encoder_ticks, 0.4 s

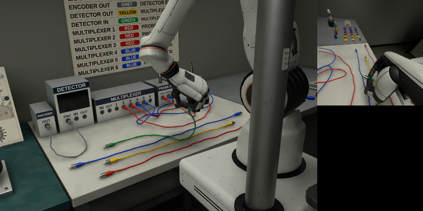R joints -16 9 130 -61 73 154, 472 -50 94, 37 -14 -92, -56 -82 -10, 0, tips 24 50 155, 26 77 157, 9 64 89, -15 61 80, -32 59 73. Torso joints 542. Base. Camera -376 525 482, 83 -44 -34, -48 -88 -4
1868,2151,3530,1356,2882,3806,0,24,50,155,26,77,157,9,64,89,-15,61,80,-32,59,73,542,0,0,2048

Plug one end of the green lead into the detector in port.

1773,2197,3454,1390,2871,3784,0,25,60,150,28,69,153,9,64,90,-15,61,79,-31,59,73,542,0,0,2048
